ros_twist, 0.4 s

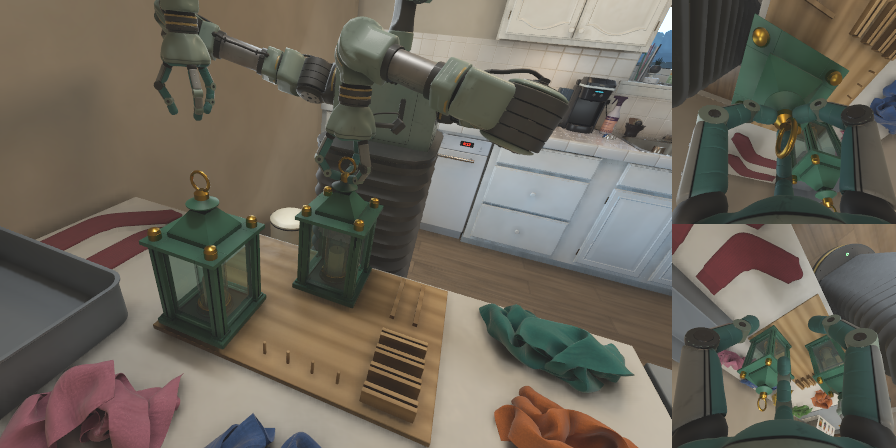R 368 -370 360, 0 0 -100, -44 90 0, 63, tips 0 -40 147, 34 20 147, -34 19 147. L 366 2 278, 0 0 -100, 57 82 0, 19, tips 0 19 132, 14 -9 132, -15 -8 132. Base. Camera 963 186 530, -83 -27 -50, -36 93 9

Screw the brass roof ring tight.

right_twist: {linear: {x: 0.000, y: 0.000, z: 0.000}, angular: {x: 0.00, y: 0.00, z: 0.00}}
right_gripper: {position: 0.063}
right_thumb: {thumb_x: 0.000, thumb_y: 0.000, thumb_z: 0.000}
right_index: {index_x: 0.000, index_y: 0.000, index_z: 0.000}
right_middle: {middle_x: 0.000, middle_y: 0.000, middle_z: 0.000}
left_twist: {linear: {x: 0.000, y: -0.001, z: 0.000}, angular: {x: 0.00, y: 0.01, z: -2.11}}
left_gripper: {position: 0.004}
left_thumb: {thumb_x: 0.000, thumb_y: -0.007, thumb_z: -0.004}
left_index: {index_x: -0.003, index_y: 0.003, index_z: -0.003}
left_middle: {middle_x: 0.003, middle_y: 0.002, middle_z: -0.003}
cmd_vel: {linear: {x: 0.000, y: 0.000}, angular: {z: 0.000}}
